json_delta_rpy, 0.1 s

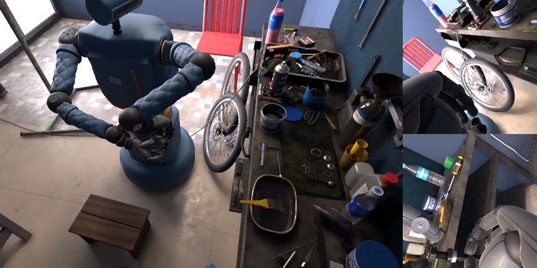R 505 311 85, -42 91 3, 81 39 -44, 0, tips 17 36 107, 24 52 109, 6 45 63, -14 43 56. L 507 308 149, 0 0 -100, 94 -33 0, 25, tips 17 -26 123, 25 -67 124, 6 -67 124, -13 -40 67. Camera 1057 563 876, -63 -13 -76, -20 98 0

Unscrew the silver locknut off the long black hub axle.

{"left": {"position": {"x": 0.0, "y": -0.1, "z": -0.5}, "grip": 0.12, "thumb": {"thumb_x": 0.0, "thumb_y": -2.0, "thumb_z": 0.0}}}
